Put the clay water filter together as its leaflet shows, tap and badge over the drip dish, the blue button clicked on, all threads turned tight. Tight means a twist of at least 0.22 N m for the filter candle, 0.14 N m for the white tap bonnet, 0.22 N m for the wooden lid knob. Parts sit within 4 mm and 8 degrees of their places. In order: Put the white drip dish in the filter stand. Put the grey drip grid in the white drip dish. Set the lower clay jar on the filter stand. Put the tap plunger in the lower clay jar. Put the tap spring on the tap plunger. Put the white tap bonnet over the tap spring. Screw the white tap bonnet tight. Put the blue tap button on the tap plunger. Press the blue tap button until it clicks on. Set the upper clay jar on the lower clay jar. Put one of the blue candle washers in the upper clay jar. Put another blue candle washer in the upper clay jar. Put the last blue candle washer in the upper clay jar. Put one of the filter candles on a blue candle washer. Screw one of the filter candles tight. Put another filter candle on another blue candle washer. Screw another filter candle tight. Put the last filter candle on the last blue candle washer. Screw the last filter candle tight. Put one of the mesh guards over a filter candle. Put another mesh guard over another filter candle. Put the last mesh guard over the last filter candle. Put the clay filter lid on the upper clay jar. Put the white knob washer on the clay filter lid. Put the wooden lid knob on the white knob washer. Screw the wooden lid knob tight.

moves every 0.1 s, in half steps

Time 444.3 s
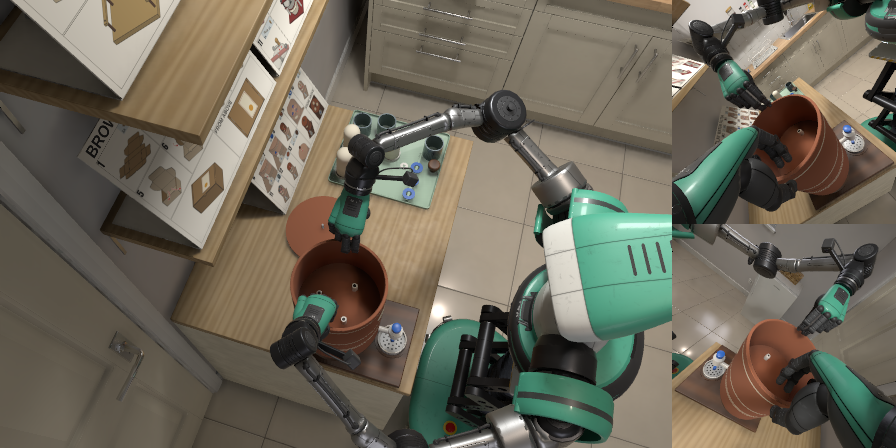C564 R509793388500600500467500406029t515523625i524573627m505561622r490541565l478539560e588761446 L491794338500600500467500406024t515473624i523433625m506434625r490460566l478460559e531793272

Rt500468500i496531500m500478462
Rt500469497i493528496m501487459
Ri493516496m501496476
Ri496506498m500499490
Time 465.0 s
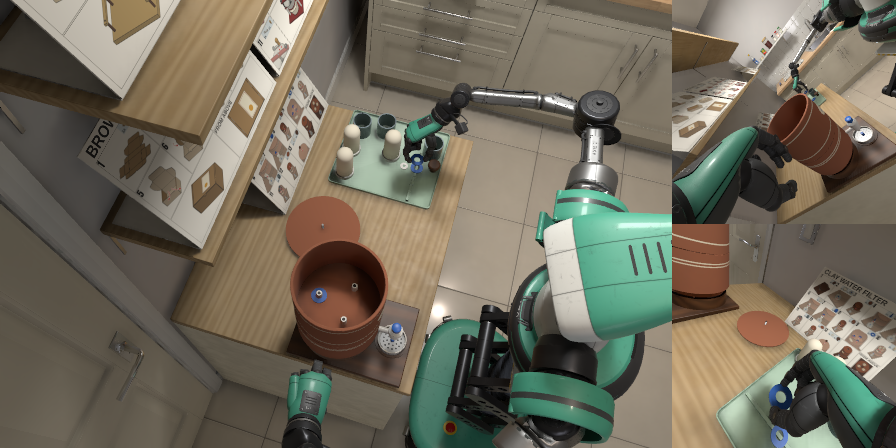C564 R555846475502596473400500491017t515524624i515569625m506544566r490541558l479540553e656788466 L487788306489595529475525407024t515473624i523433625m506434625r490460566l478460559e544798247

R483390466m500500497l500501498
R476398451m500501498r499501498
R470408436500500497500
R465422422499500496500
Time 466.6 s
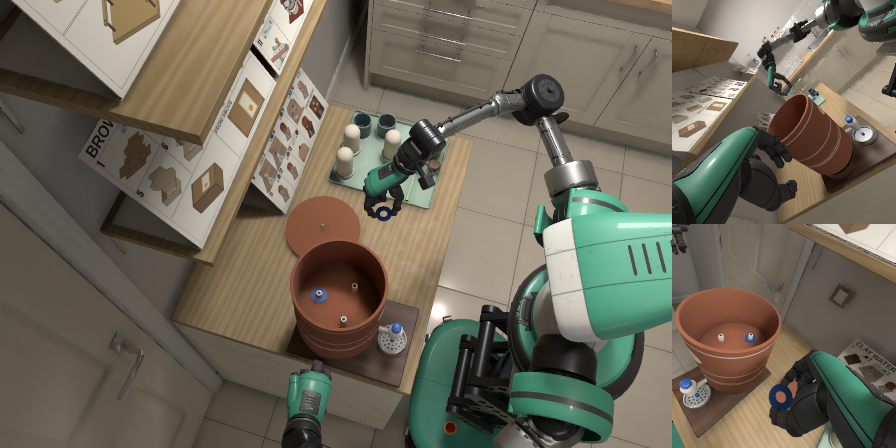C564 R525797404511596474401509491018t515524624i515569625m506545563r490543556l478542551e615771465 L487788306489595529475525407024t515473624i523433625m506434625r490460566l478460559e544798247

R458454401500500497500
R455456401
R455456401500502497500e422456442
R456456402e425456434
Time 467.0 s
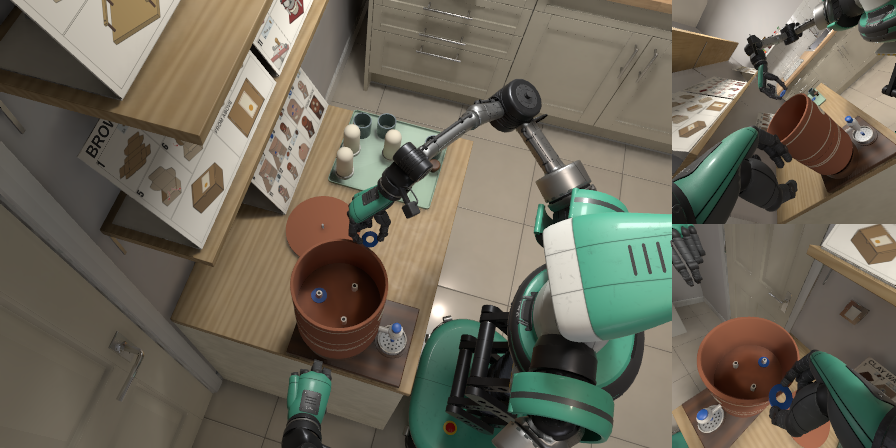C564 R517789386513596474401511491018t515524624i515569625m506545563r490543556l478542551e598763455 L487788306489595529475525407024t515473624i523433625m506434625r490460566l478460559e544798247

R458458401500500497500e431458428
R458464398e432466421
R455478398500500497500e438470415
R458510404
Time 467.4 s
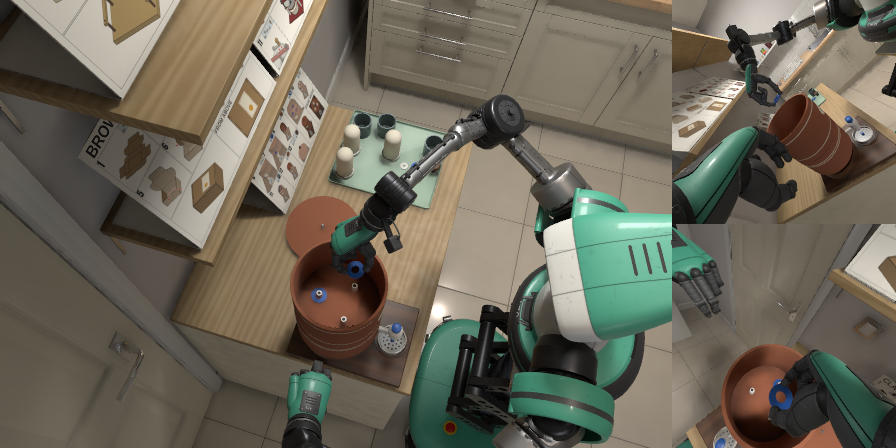C564 R508782365515595474401513491018t515524624i515569625m506545563r490543556l478542551e584755439 L487788306489595529475525407024t515473624i523433625m506434625r490460566l478460559e544798247

R462544414
R473580439
R484602467
R494614489500500500500e489536508
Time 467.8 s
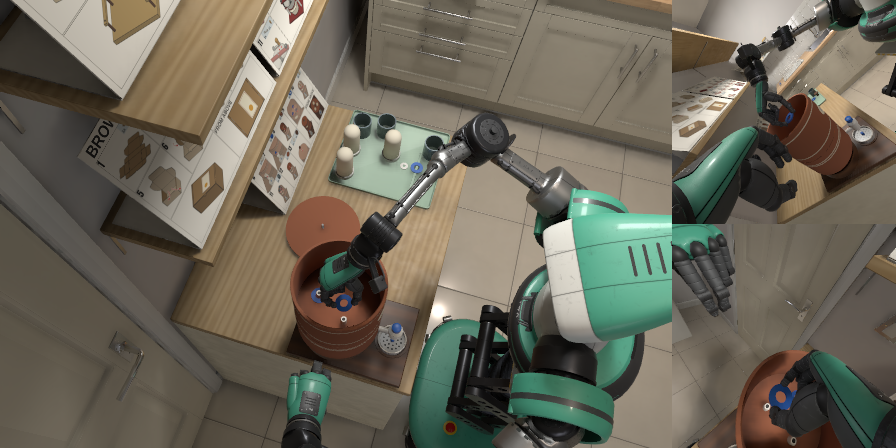C564 R502796351516595474401514491018t515524624i515569625m506545563r490543556l478542551e575759430 L487788305489595529475525407024t515473624i523433625m506434625r490460566l478460559e544798247

R501614499
R501602501
R503590500
R501568501
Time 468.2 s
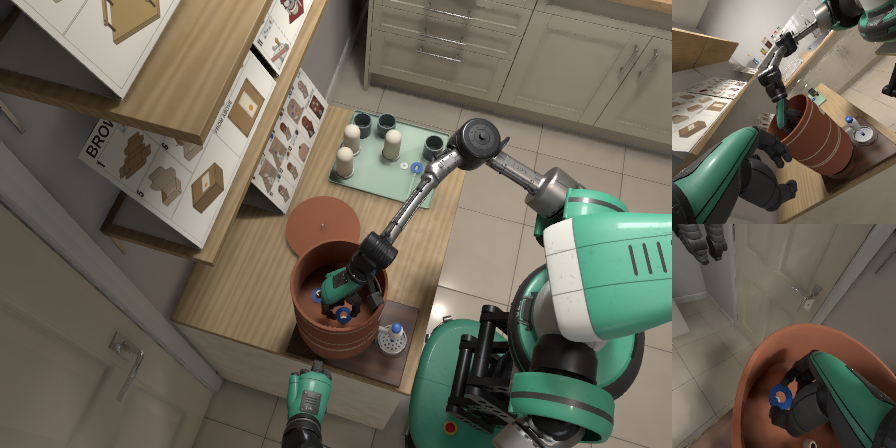C564 R502819351516595474401514491018t515524624i515569625m506545563r490543556l478542551e574767432 L487788306489595529475525407024t515473624i523433625m506434625r490460566l478460559e544798247

R501550501
R500524500
hold
hold
R501500501
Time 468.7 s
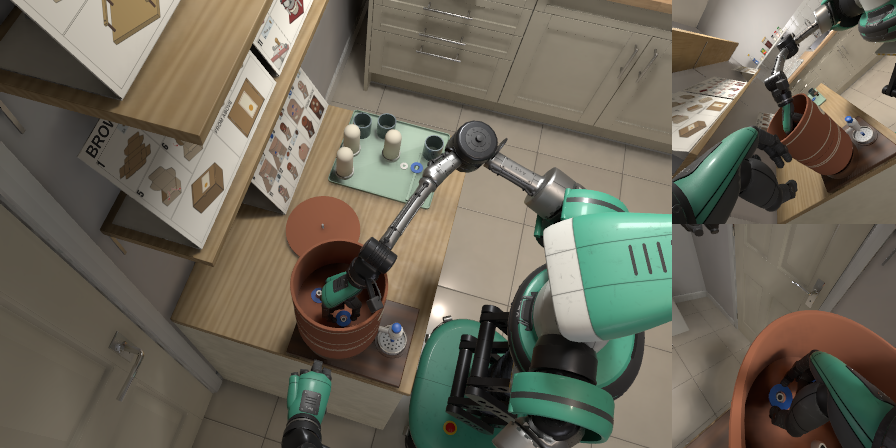C564 R502824351516595474401514491018t515524624i515569625m506545563r490543556l478542551e573770432 L487788306489595529475525407024t515473624i523433625m506434625r490460566l478460559e544798247

Re501492499
hold
hold
hold
hold
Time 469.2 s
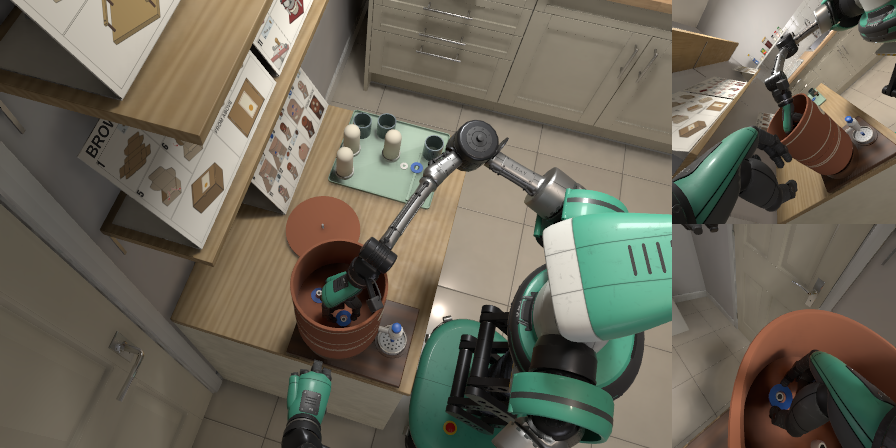C564 R502824351516595474401514491018t515524624i515569625m506545563r490543556l478542551e573769432 L487788306489595529475525407024t515473624i523433625m506434625r490460566l478460559e544798247

hold
R500498500
R499498499
R499500499
R499506499
R500508500
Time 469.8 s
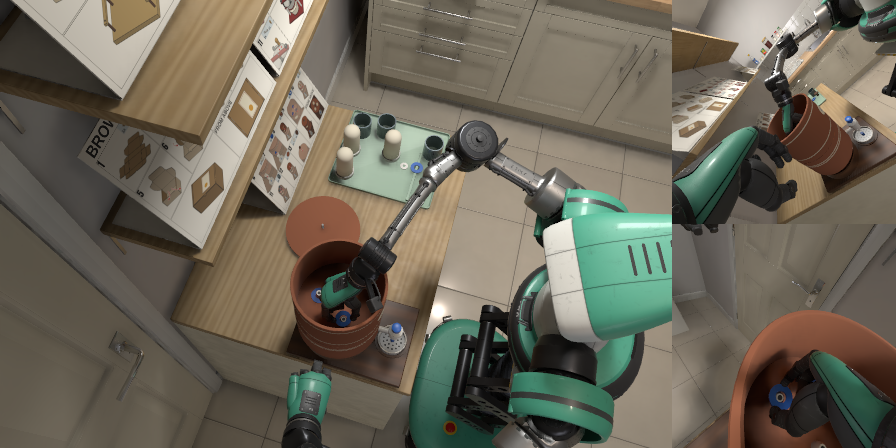C564 R502824351516595474401514491018t515524624i515569625m506545563r490543556l478542551e573769432 L487788306489595529475525407024t515473624i523433625m506434625r490460566l478460559e544798247

R500510500
R500510500
R501510499
R501508501
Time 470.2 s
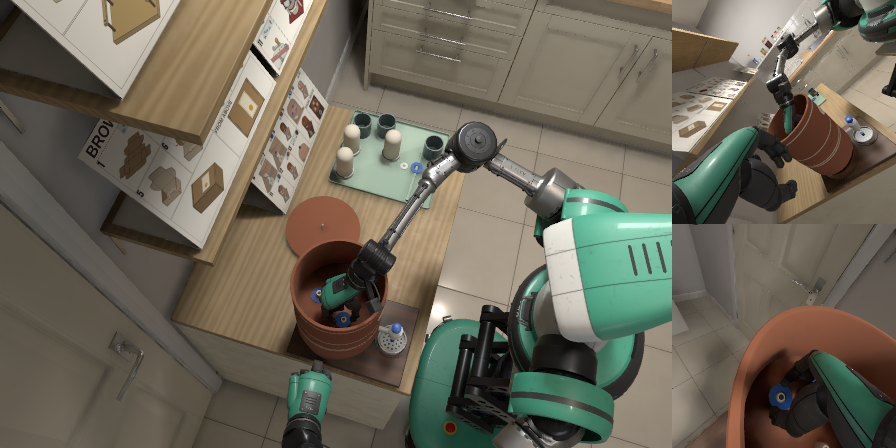C564 R501826351516595474401514491018t515524624i515569625m506545563r490543556l478542551e573770432 L487788306489595529475525407024t515473624i523433625m506434625r490460566l478460559e544798247

hold
R500500500
hold
hold
hold
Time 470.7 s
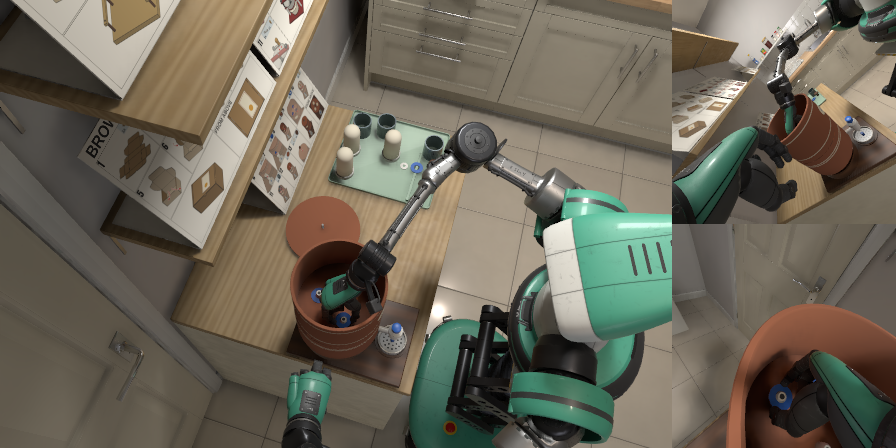C564 R502827351516595474401514491018t515524624i515569625m506545563r490543556l478542551e573770432 L487788306489595529475525407024t515473624i523433625m506434625r490460566l478460559e544798247

R500500500500498500500t501511498i502489498
R500498500t500504499i500496499
Rt500499500i500501500
R500496500500502500500t500499500i500501500
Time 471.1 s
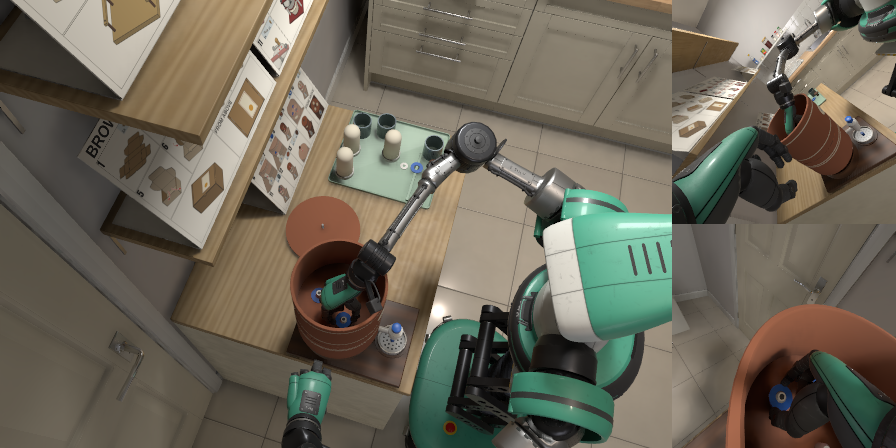C564 R501826351516595474401514490020t515522624i515570625m506545563r490543556l478542551e573770432 L487788306489595529475525407024t515473624i523433625m506434625r490460566l478460559e544798247

R500488500t500498500i500502500
R500474500t500498500i500502500
R500448500t500495500i500506500m500499502r500499501l500499501
R500424500m500499505r500499502
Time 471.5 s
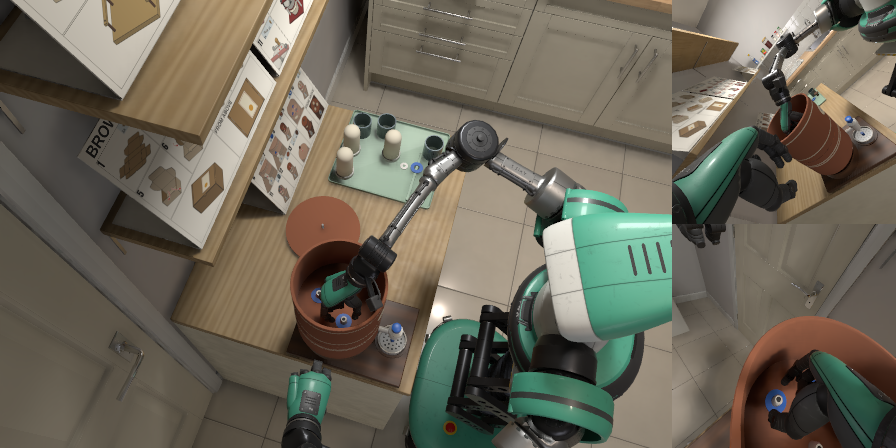C564 R501819351516595474401514491026t515519624i515574626m506545564r490543556l478541551e573769432 L487788306489595529475525407024t515473624i523433625m506434625r490460566l478460559e544798247

R500400500m500500506r500498506l500499504e510460493
R501388501m500500506r500499504e511452489
R503382503m500500506r500497504l501499506
R506386511m500499505r500499505
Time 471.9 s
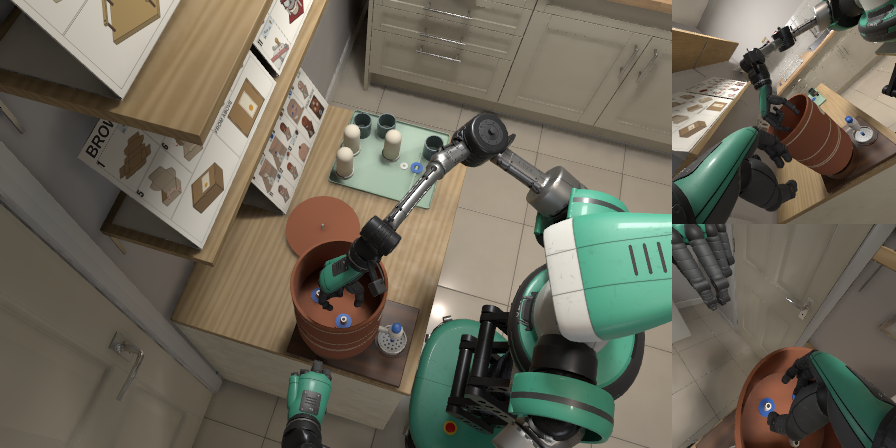C564 R502797351516595474401514491029t515517624i515577626m506544572r490540562l478540556e575760430 L487788306489595529475525407024t515473624i523433625m506434625r490460566l478460559e544798247

R514396531501504499500l501499504
R524412555504508499500r500501503
R535448581508516497500m500500501e545468540
R542484596514524497500r500500501
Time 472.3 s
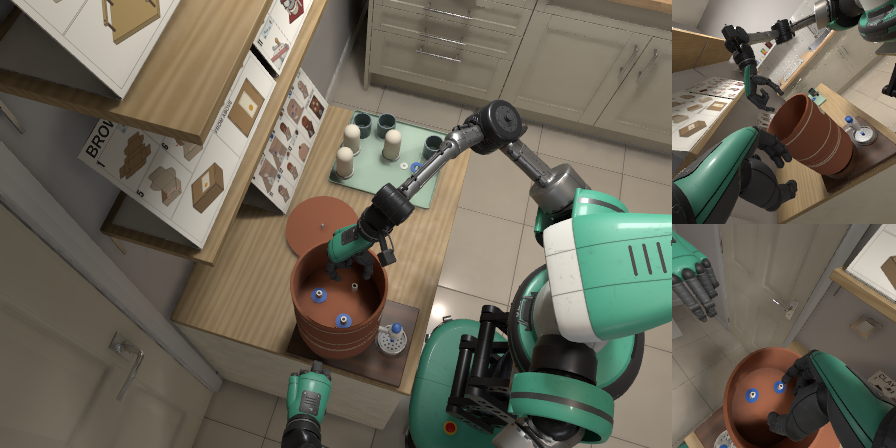C564 R507782364515596477401515499028t515517624i515577626m506544574r490540566l479539559e581753434 L487788305489595529475525407024t515473624i523433625m506434625r490460566l478460559e544798247

R545516602516526496500
R545536599516524496500
R544544598513520496500e555510558
R542546599513520496500
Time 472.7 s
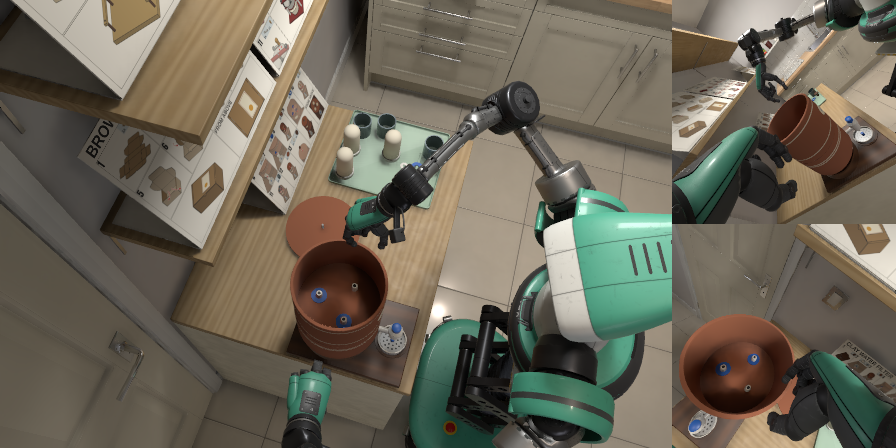C564 R516789385513598484403516517028t515517624i515577626m506544574r490540566l479539559e592754446 L487788306489595529475525407024t515473624i523433625m506434625r490460566l478460559e544798247

R542546599514520497500
R544546598514520497500
R545546596513520496500e558522544
R544546598513520496500e559522540
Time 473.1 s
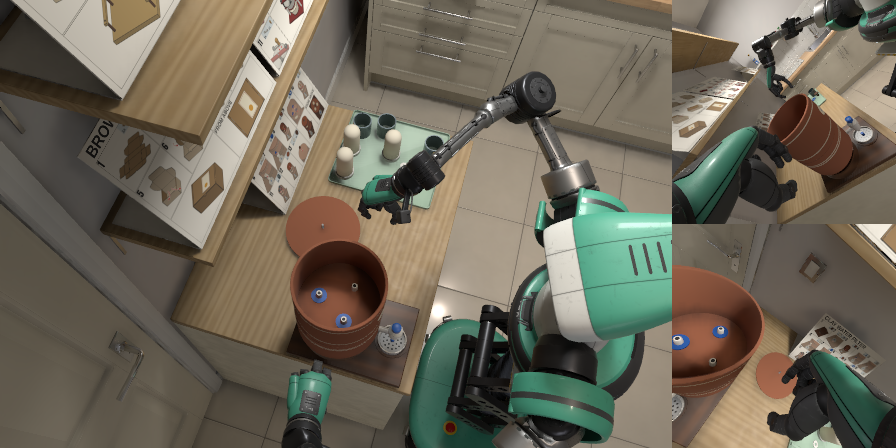C564 R525799405513599491407516533028t515517624i515577626m506544574r490540566l479539559e604758457 L487788306489595529475525407024t515473624i523433625m506434625r490460566l478460559e544798247

R542544596514520497500e558526535
R542544596514520497500e558530532
R542544596513520496500e557532528
R544544598513520496500e559532525
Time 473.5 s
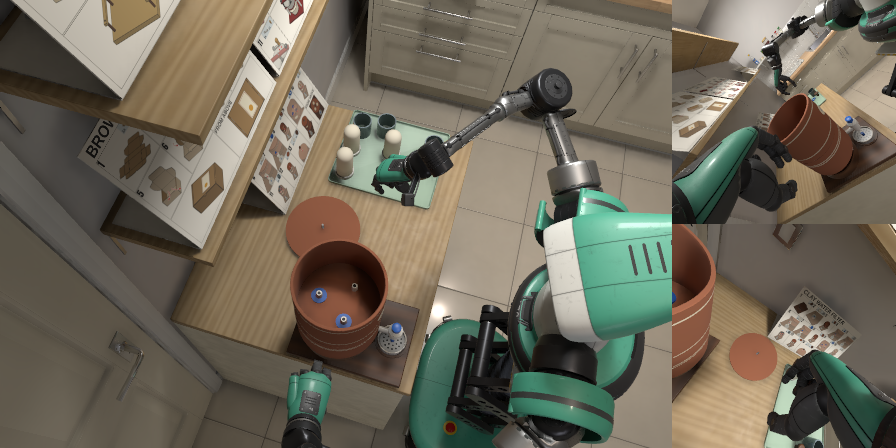C564 R532807423514599497412514545028t515517624i515577626m506544574r490540566l479539559e617764464 L487788306489595529475525407024t515473624i523433625m506434625r490460566l478460559e544798247

R544546598513520496500
R544546598514520497500
R542546596514522497500
R542546596514522497500
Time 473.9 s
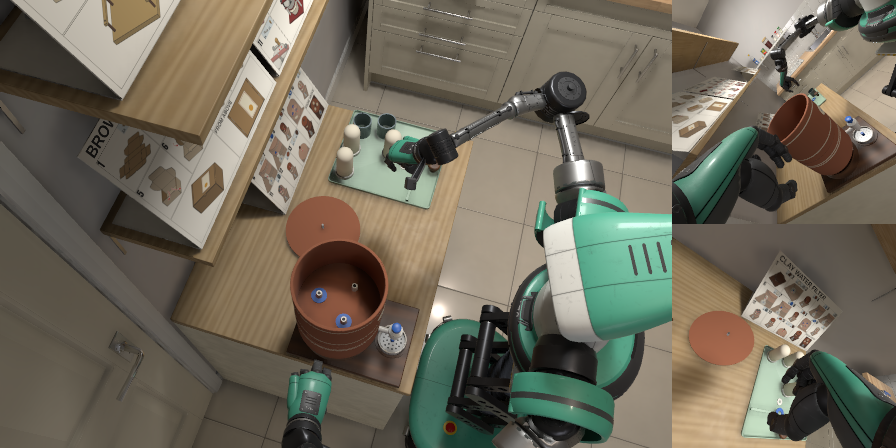C564 R542817446516599504421510561028t515517624i515577626m506544574r490540566l479539559e629773468 L487788306489595529475525407024t515473624i523433625m506434625r490460566l478460559e544798247

R542546596513520496500
R542546596513520496500
R542548596514520497500
R542552593514522497500
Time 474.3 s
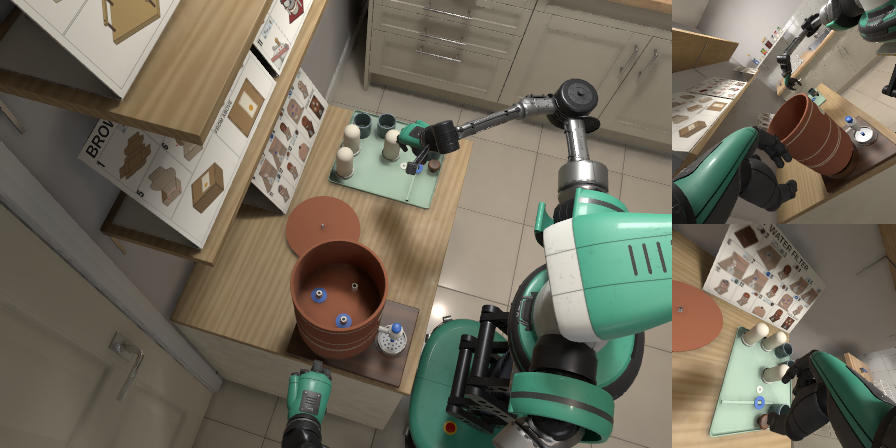C564 R549826464519598510430507571028t515517624i515577626m506544574r490540566l479539559e639781469 L487788306489595529475525407024t515473624i523433625m506434625r490460566l478460559e544798247

R538562586514522497500
R534574579514522497500
R530586566513516499500
R524596555508510500500
